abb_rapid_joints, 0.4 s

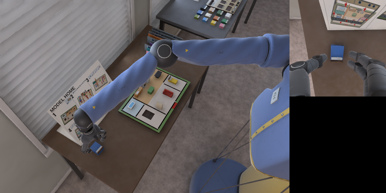R joints 90 -10 -124 48 -65 21 -97, 918 160 74, -1 -3 -100, -35 -94 3, 63, tips 0 -44 176, 15 42 178, -15 41 178. Torso joints 807. Base. Camera 526 592 1285, 14 -55 -82, -97 -26 1
MoveAbsJ [89.9,-10.1,-123.7,47.6,-65.5,21.4,-97.3], vmax, fine, tool0;
g_MoveTo 62.7;
Set_thumb [0.0,-43.7,176.1];
Set_index [15.2,41.8,178.0];
Set_middle [-15.2,41.2,177.7];
Set_torso [807.2];
Set_base [0.0,0.0,0.0];

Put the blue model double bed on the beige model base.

MoveAbsJ [88.9,-10.3,-124.1,46.9,-64.9,21.1,-97.4], vmax, fine, tool0;
g_MoveTo 62.8;
Set_thumb [0.0,-43.9,176.1];
Set_index [15.2,41.8,177.9];
Set_middle [-15.2,42.1,177.5];
